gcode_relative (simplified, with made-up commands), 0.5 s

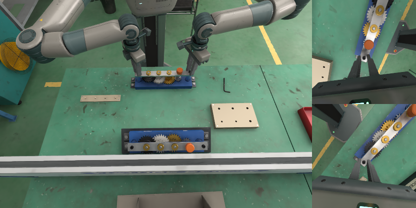R 423 -140 105, 0 0 -100, 92 40 0, 23. L 468 132 104, 0 0 -100, -96 -28 0, 23. Base. Camera 933 -126 736, -44 7 -90, 18 98 -1

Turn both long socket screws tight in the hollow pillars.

T1 G91 G1 X0.1 Y-0.3 Z-0.4 A0.1 B0.3 C56.8 S22.6
T2 G91 G1 X-0.3 Y-0.7 Z-0.2 A0.1 B0.0 C56.7 S22.6
